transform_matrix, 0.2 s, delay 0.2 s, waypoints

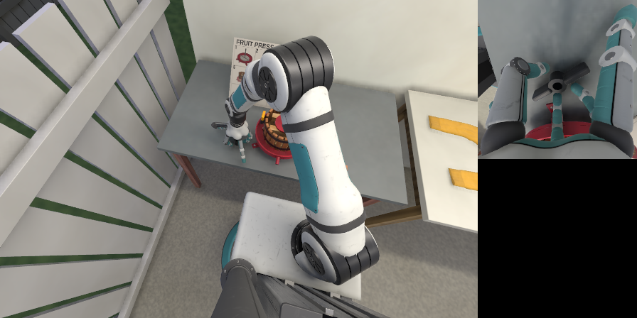R 469 323 22, 0 0 -100, 73 -69 0, 52, tips 0 -34 147, 107 -34 135, 20 28 147, -20 28 147, -113 -37 129. Base. Camera 1 203 843, 41 10 -91, 24 -97 0
matrix: 0.688 0.725 -0.001 0.469 0.725 -0.688 -0.001 0.323 -0.001 0.001 -1.000 0.022; gripper: 0.052; thumb: 0.000 -0.034 0.147; index: 0.107 -0.034 0.135; middle: 0.020 0.028 0.147; ring: -0.020 0.028 0.147; little: -0.113 -0.037 0.129
base: 0.000 0.000 0.000

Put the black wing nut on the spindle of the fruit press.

matrix: 0.681 0.732 0.010 0.468 0.732 -0.681 0.005 0.323 0.010 0.003 -1.000 0.021; gripper: 0.041; thumb: 0.000 -0.028 0.147; index: 0.113 -0.036 0.129; middle: 0.017 0.023 0.147; ring: -0.017 0.023 0.147
